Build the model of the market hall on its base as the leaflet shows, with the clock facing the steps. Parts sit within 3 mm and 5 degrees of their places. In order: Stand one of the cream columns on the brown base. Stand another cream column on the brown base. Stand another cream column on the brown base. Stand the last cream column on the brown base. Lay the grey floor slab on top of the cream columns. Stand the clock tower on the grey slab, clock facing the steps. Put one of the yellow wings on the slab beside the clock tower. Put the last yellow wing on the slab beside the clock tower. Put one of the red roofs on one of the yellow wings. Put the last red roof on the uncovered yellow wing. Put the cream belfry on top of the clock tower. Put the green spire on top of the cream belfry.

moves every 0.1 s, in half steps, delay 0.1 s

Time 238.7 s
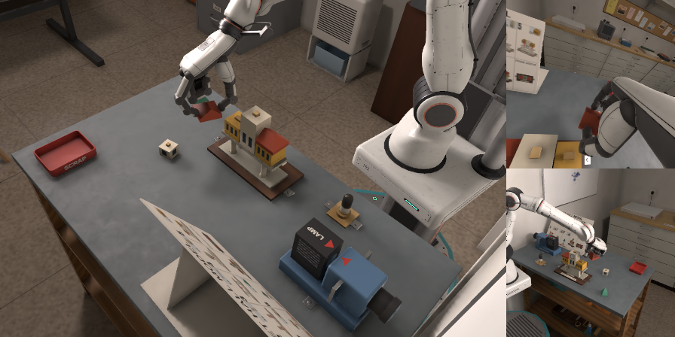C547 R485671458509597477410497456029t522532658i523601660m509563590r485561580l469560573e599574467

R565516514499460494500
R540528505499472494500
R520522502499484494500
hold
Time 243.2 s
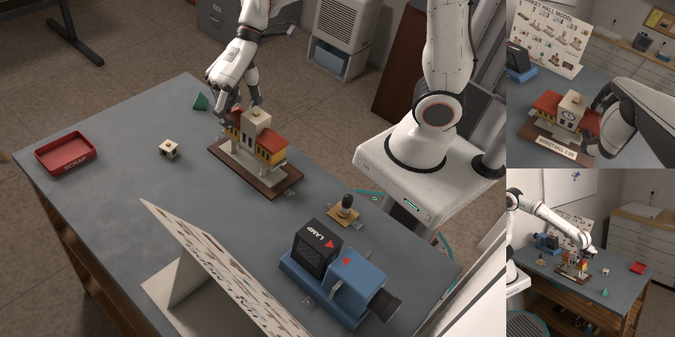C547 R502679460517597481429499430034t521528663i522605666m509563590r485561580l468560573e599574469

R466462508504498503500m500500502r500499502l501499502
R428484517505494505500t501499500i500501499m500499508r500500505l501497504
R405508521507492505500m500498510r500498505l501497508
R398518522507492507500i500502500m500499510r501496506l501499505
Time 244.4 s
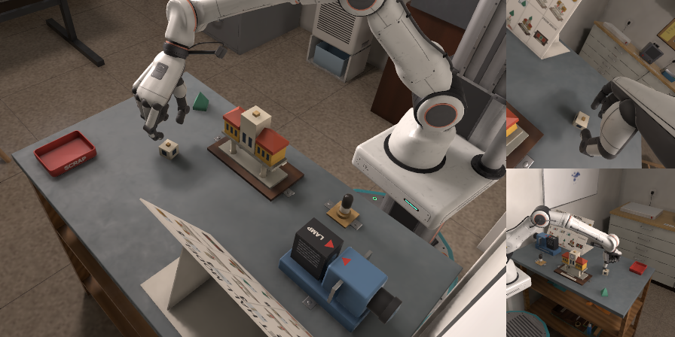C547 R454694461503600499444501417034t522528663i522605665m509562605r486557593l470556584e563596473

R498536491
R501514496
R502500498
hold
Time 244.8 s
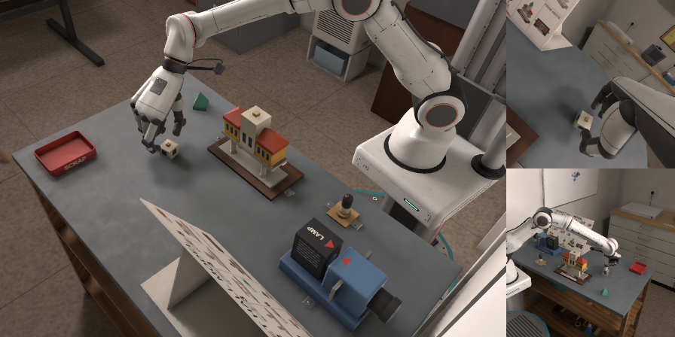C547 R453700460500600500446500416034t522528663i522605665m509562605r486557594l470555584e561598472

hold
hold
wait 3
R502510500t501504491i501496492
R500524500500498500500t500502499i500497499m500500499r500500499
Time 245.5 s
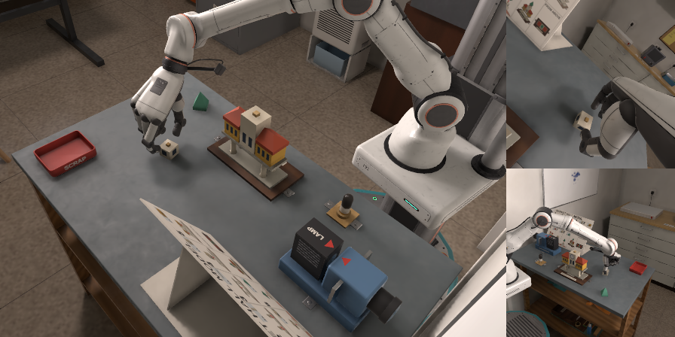C547 R453700460499600500446500416034t522528663i522605665m509562605r486557594l470555584e561598472

R502534500t500500498i500499498m500500501r500501500
R502532500t500500501i500499499m500501500
R502528500t501504499i501496497m500500498r500501498l500500498
R502522498500500500500t501502497i500501500m501500500r499500500l500500501
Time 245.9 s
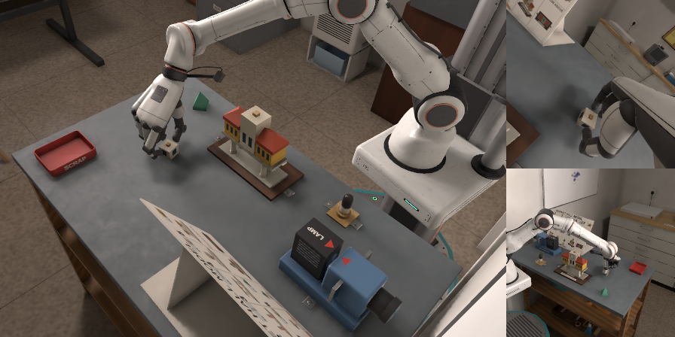C547 R453707460500600500446500416030t522530659i523602660m509562606r486557594l470555584e559601472

Rt500502498i500499499m500500499r500500499l500500499
R502500500t500499496i500501497m500500501r500500501l500500501
Rt500500501i500499499
Rt501503499i501497499m500500497r500500497l501501498
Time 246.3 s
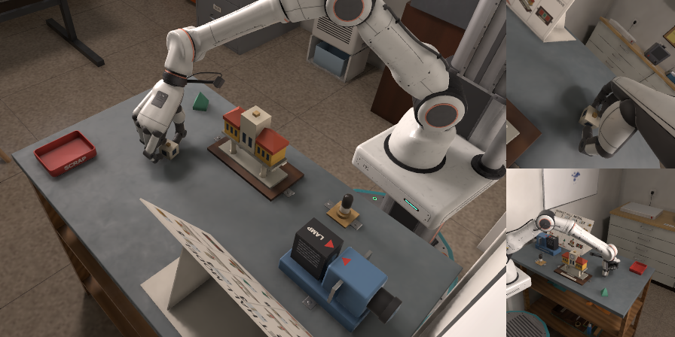C547 R452710460500600500446500416027t523532656i523601657m509562605r486557593l470555584e558602472

Rt500500501i500500499m500500501r500499500l501500500
Rt500500498i500500499r500500501
Rt501502498i501496499m500500502r500500502
Ri501495500l500500501
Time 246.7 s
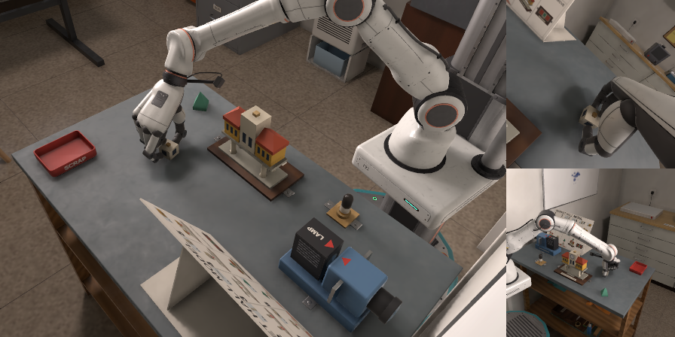C547 R452710460500600500446500416026t523533656i523599657m509562606r486557593l470555584e558602473

Rt501504499i501495500
Rt500505500i500495500
Rt500504500i500495500
Rt500500499i500499499
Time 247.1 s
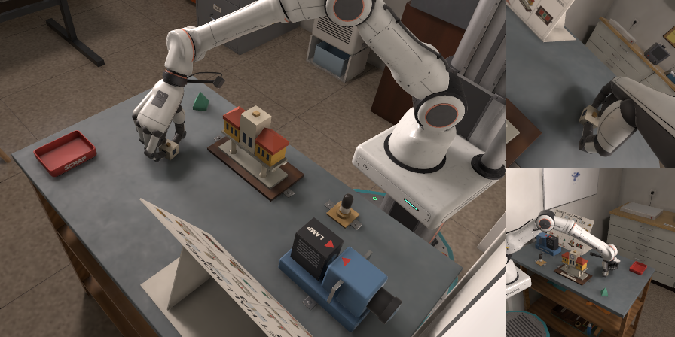C547 R452710460500600500446500416019t524538655i524594657m509562605r486557594l470555585e558602473

Rt500503499i500496498m500500497r500500497l500501497
Rt500506498i501494497m500499495r500500496l501500496
R504494499m500500495r500500496l501501496
R506476499500504500500t501508498i501492498m500500495r500500496l501501496
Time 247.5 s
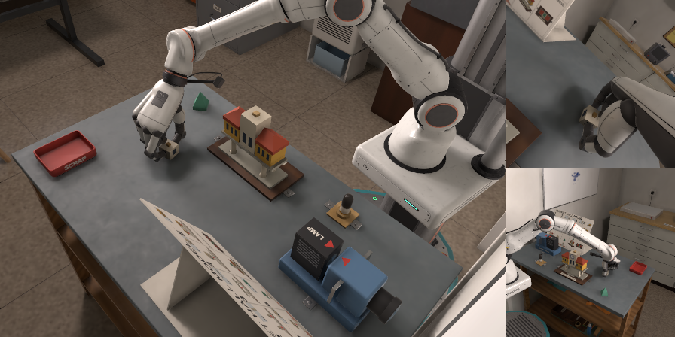C547 R453710460500600500446500416018t523538654i524593656m509561601r486557590l470556581e558602473

R509452498500506500500m500500496r500500496
R517426495502508500500m500500496r500501496l500501497
R528410493502508500500m500500496r500501496l500501497
R536404494500508500500m500500496r499501496l500501497
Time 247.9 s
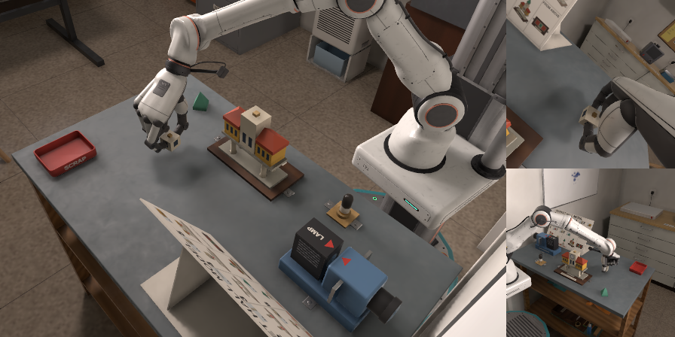C547 R455699459500600501442500418017t524538655i524592657m509562596r486558585l470557577e563596471

R540404495500508498500m500500496r499501496l500501497
R548406494500508498500
R558412492500508498500m500501497r500502498l500501498
R571422491500508498500
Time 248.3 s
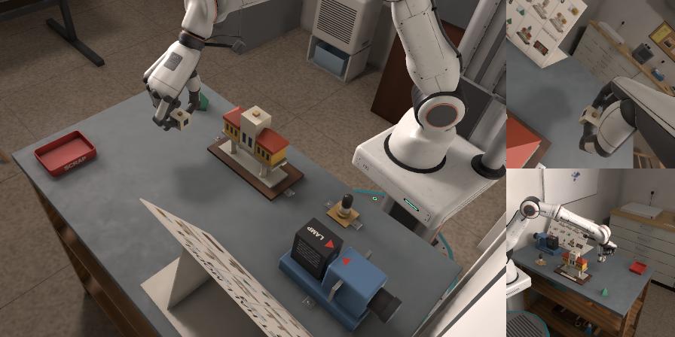C547 R464679458499600501437500422017t524538655i524592657m509562591r486559581l469559574e576585469

R581432490500508498500m500502498r500502498
R589442490500506498500
R593452491498506498500
R597460491498506498500
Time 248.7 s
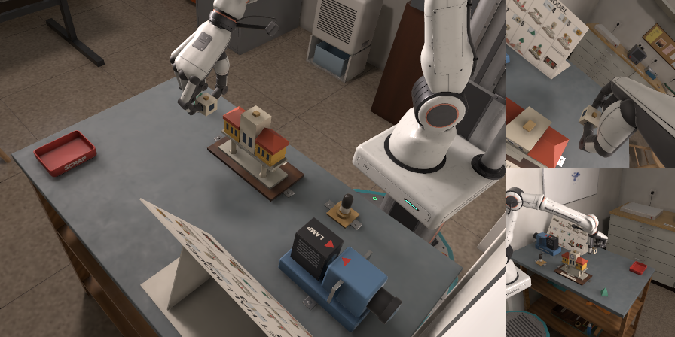C547 R482665455498600501433500426018t524538655i524592657m509564589r486561579l469559572e597575465

R599466490501506496500
R597476489501506496500
R589488490501504496500
R567506492501504496500
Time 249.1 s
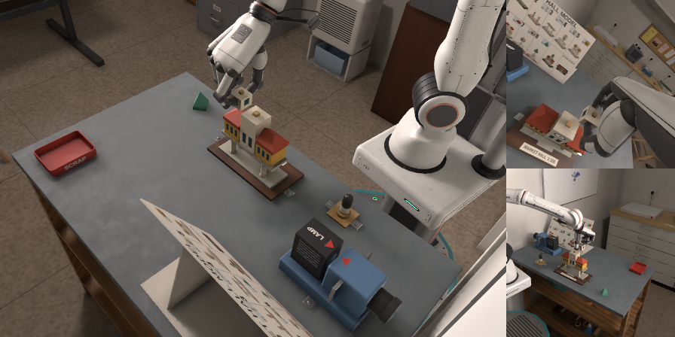C547 R503659453498600501429500430018t524538655i524592657m509564589r486561579l469559572e619570461

R538522495
R517520497
hold
hold
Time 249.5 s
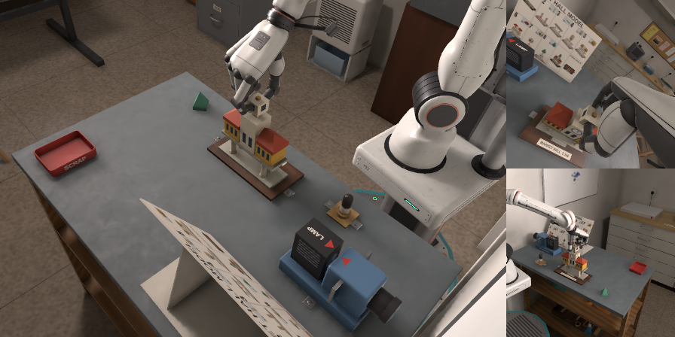C547 R510662452499600501428501431018t524538655i524592657m509564589r486561579l469559572e629570460

hold
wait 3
R500500500
R500502500498500500500
R500504500
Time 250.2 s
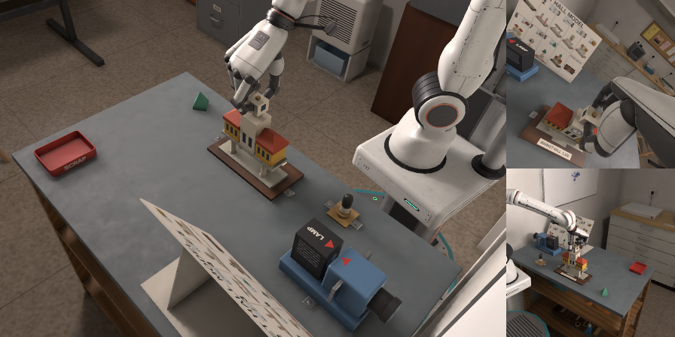C547 R510662452500600501428501431018t524538655i524592657m509564589r486561579l469559572e628570460

R500506500498502500500
R500506500
R500508500
R500510500
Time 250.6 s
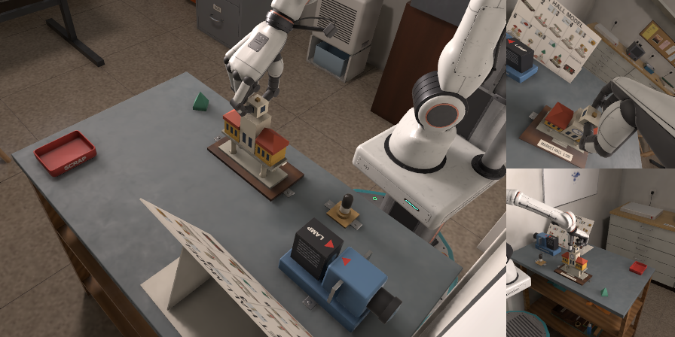C547 R510663452500600500427500431018t524538655i524592657m509564589r486561579l469559572e627570460

R500510500
R500510500500500502500
R502510500
R502508500
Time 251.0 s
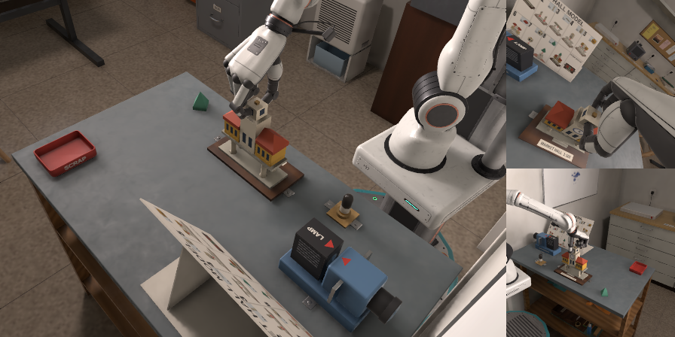C547 R510665452500600500427500431018t524538655i524592657m509564589r486561579l469559572e627570460

hold
hold
R500500500
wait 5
Rt501504499i501496499
Rt499500500i500499500
Rt500499500i500501500
Rt500499500i500502500
Rt500498500i500502500
Rt500497500i500503499
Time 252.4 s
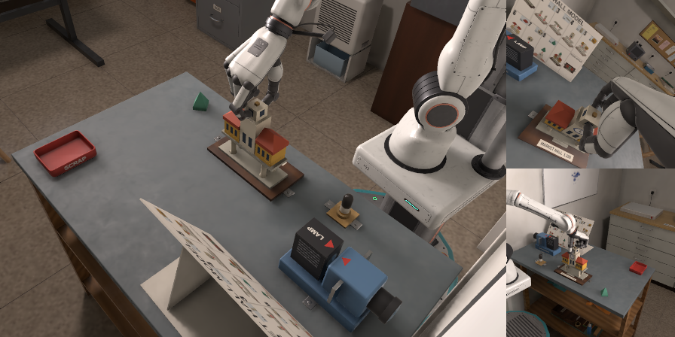C547 R510666452500600500427500431021t524536655i524594657m509564589r486561579l469559572e627570460

Rt499493503i499508500m500498506r500500504l501498503
Rt499496502i499507501m500497510r500498505l500498504
Rt500498500i499504501m500498511r500497510l501497508
Rt500501499m500500509l500499505
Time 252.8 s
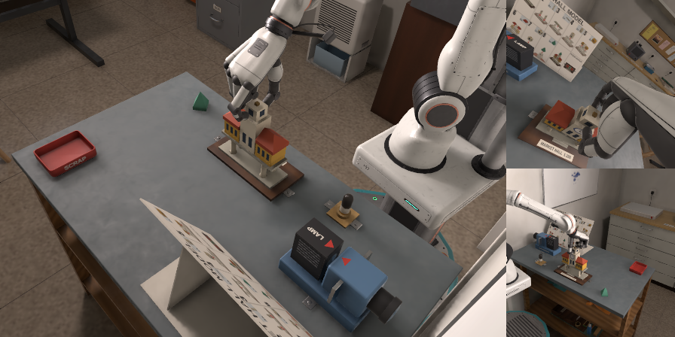C547 R510666452500600500427500431029t523531657i523602657m509561597r486559584l469557576e627570460

Rm500501506r500500505
R502498500r500500503l501500502
Rm500500502r500500503l501500502
Rl501500502
R500490502500498500500r500500502l500500502
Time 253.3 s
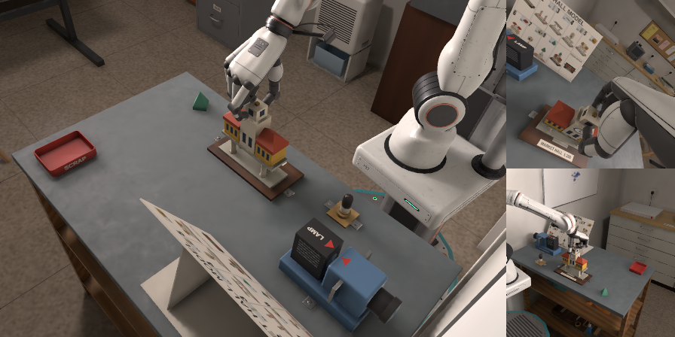C547 R510666452500600500427500431029t523531656i523602657m509562605r486558592l470556582e627570460

R497470508
R483476525500492500500l500499502
R462508552498484500500
R448538574498478498500
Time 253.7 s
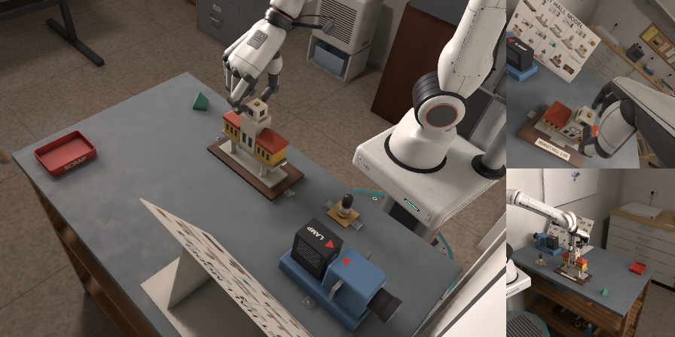C547 R509662454499600500430499429029t523532656i523602657m509561605r486558594l469556584e625570460

R442546583500476500500
R444544583500476500500l501500500
R444538583500476500500
R442532585500476502500
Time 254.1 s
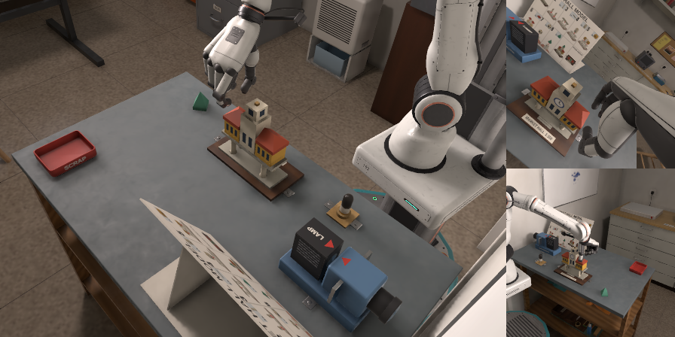C547 R497671471500600499443499418029t523532656i523602657m509561605r486557594l470555585e603573468

R439524587500474502500
R439516587502474500500
R439508587502474500500
R444508581500476502500
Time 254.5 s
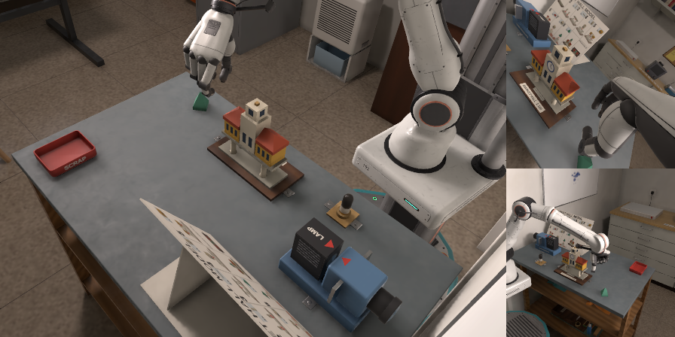C547 R483676491500600498461499408029t523532656i523602657m509561605r486557594l470555585e581584481

R450516572500478502500
R456526563502478500500
R464550550502480500500
R475572536502484500500
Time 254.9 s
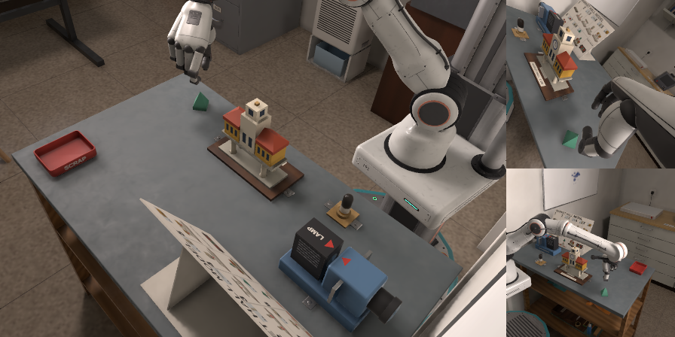C547 R472680507500600498479498402029t523532656i523602657m509561605r486557594l470555585e564603493

R489572518502490500500
R497554506502494502500
R500526498502498502500
hold
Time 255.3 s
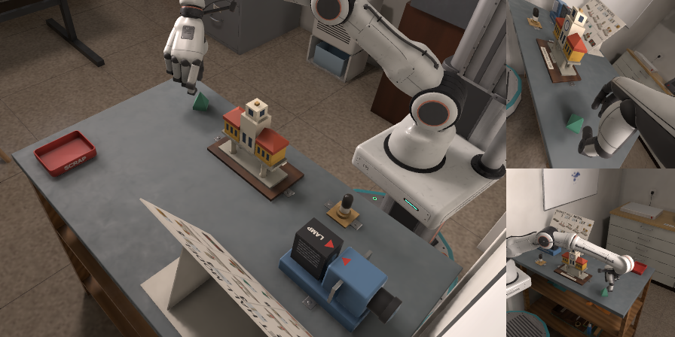C547 R469695513500600498488498401029t523532656i523602657m509561605r486557594l470555585e556616498

R502498498
hold
hold
hold
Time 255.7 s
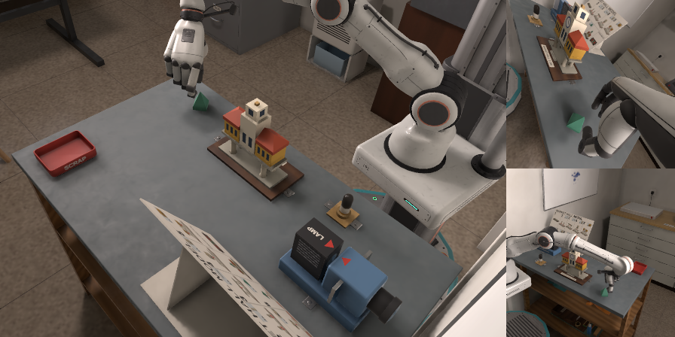C547 R468696513500600498488498401029t523532656i523602657m509561605r486557594l470555585e556616497

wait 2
R500512498
R501528496502502502500
R501542496
R502544498
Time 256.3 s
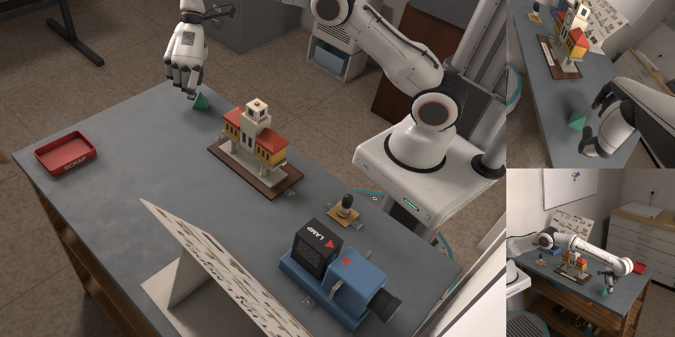C547 R468699512499600499487499401029t523532656i523602657m509561605r486557594l470555585e556616497

R502548500
R502546498
R502536498
R502524498
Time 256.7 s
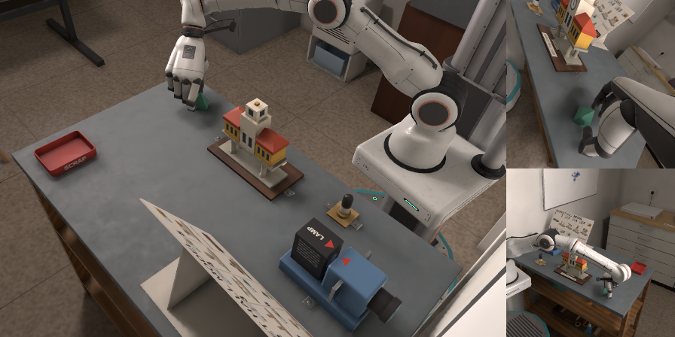C547 R468710512499600499487499401029t523532656i523602657m509561605r486557594l470555585e555618498

R502510500
R502504500
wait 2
Rt501504499i501495499
hold
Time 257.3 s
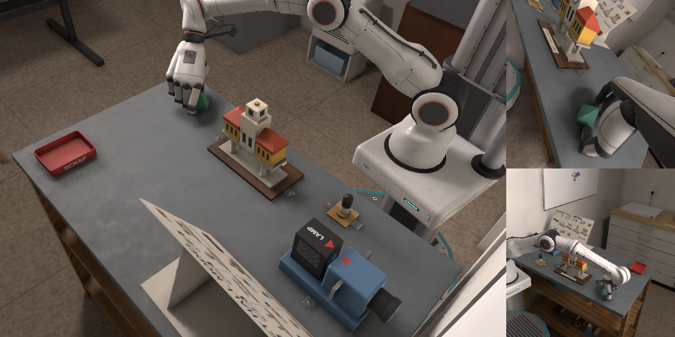C547 R468712512499600499487499401028t523532655i523602657m509561605r486557594l470555585e555619498

Ri501495500
Rt501505500i500496500
Ri500496501
Rt500501500i500499500
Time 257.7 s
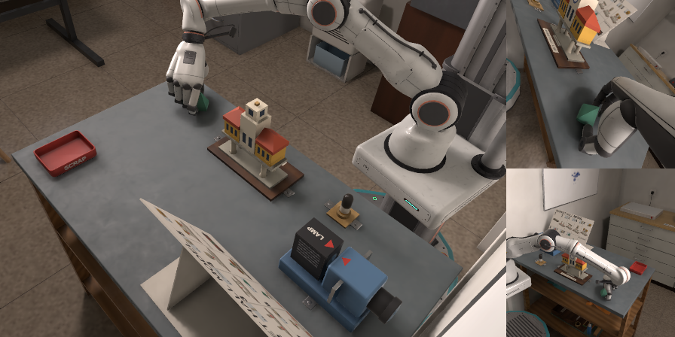C547 R468713512499600499487499401022t524536654i524597656m509561605r486557594l470555585e555619498

Rt500503499i501497499m500500497r500500497l500501498
Rt500506498i501494498m500499495r500500496l501500496
R505492497500502500500t500507498i501493498r500500496l501501496
R510474492500506500500t501508498i501492498m500500495r500500496l501501496
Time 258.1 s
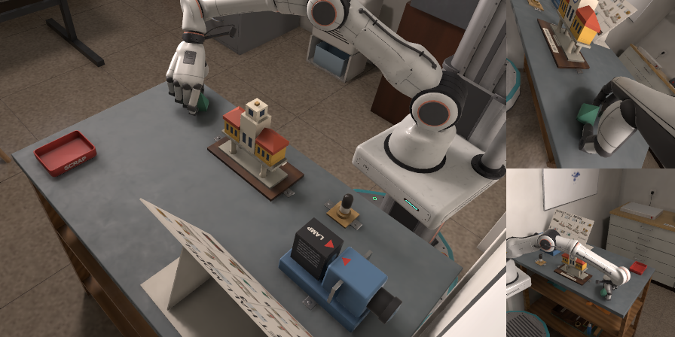C547 R468713512499600499486499401020t524537654i524596656m509561601r486557591l470556582e554619498

R516452477502514500500t501508498m500500495r500500496l501501496
R524434456500520500500m500500496r500500496
R529426442500520500500m500500496r499501496l500500497
R529420440500518500500m500500496r499501496l500500497
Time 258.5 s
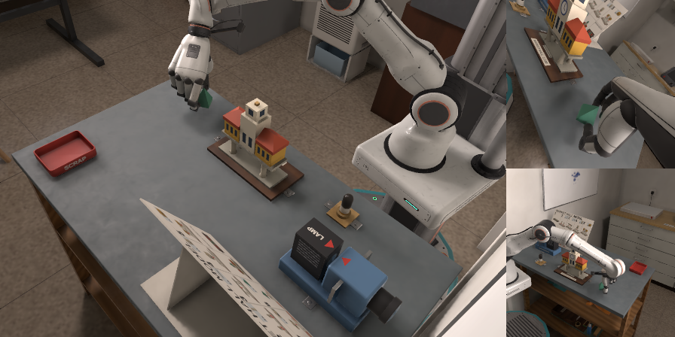C547 R472702505499600499475499403019t524537654i524595656m509561596r486557586l471557577e560607494

R528416438500518500500m500500496r500501496l500501497
R527416440500516498500m500501497r500501497l500501497
R527418440498516498500
R529420440498516500500m500502498r499502498l500501499
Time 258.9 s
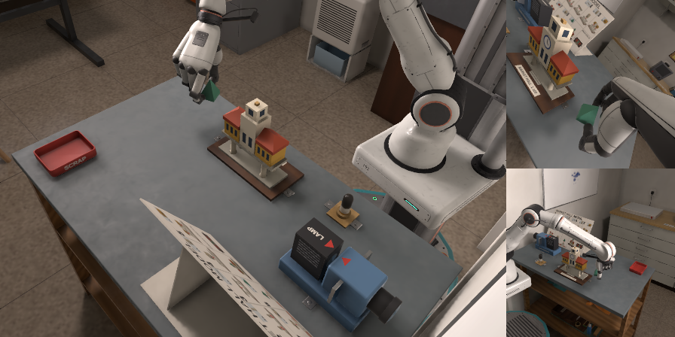C547 R478685492499600500462500407020t524537654i524595656m509562591r486558581l470558573e573590484

R534420437498516500500
R540426438498516500500
R544430437500518500500
R552434436500520498500
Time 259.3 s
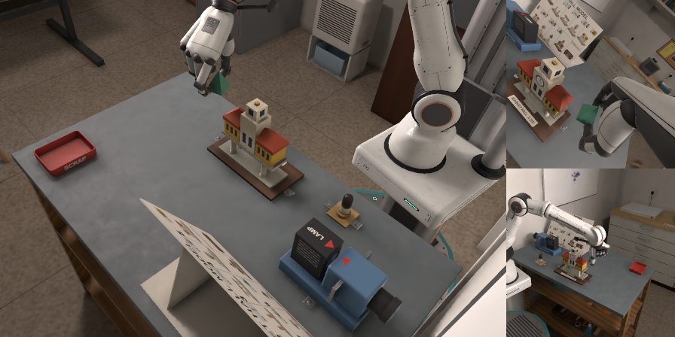C547 R485668478498600500450499413021t524537654i524595656m509563589r486560580l469559573e588579475

R559438433498522498500
R564446437498522500500
R568456439500520500500
R570468440500520498500
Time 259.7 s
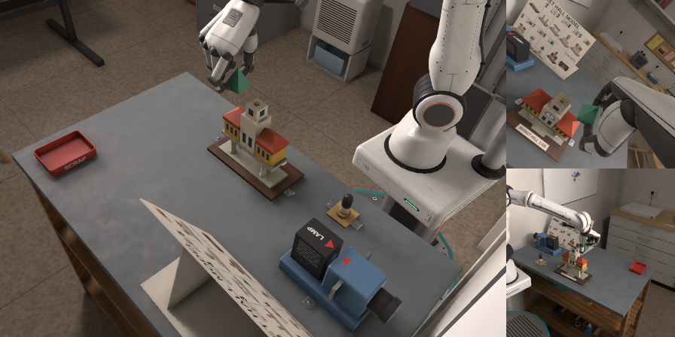C547 R498656464498600500436499423021t524537654i524595656m509563589r486560580l469559573e610571465

R558488448498518498500
R537512464498512500500
R515522482
R505514493
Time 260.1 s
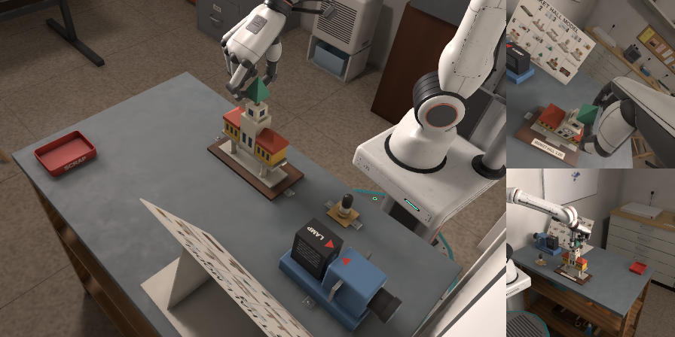C547 R508655454498600500428499431021t524537654i524595656m509563589r486560580l469559573e628570460

R500502498
hold
hold
R500500500500502500500
hold
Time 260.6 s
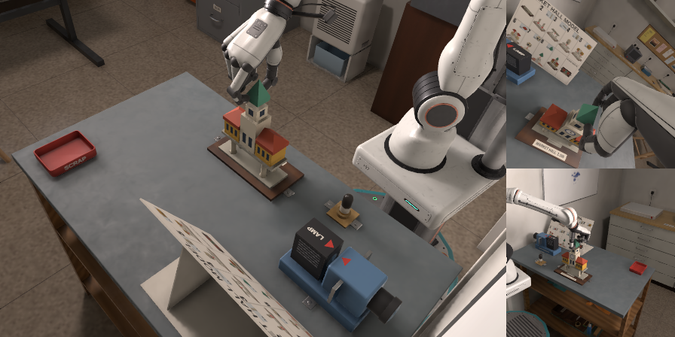C547 R508656454499600500428499431021t524537654i524595656m509563589r486560580l469559573e628570460

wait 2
R502500502
R502502502
R502504502498500498500
R502506500
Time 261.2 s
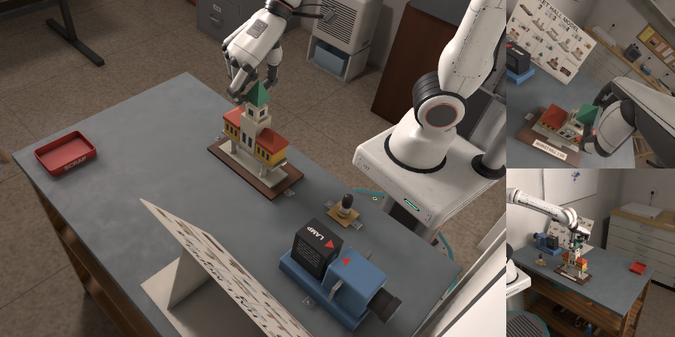C547 R508656454499600500427499431021t524537654i524595656m509563589r486560580l469559573e628570460

R500508500498502500500
R500508500
R502508500
R502508500
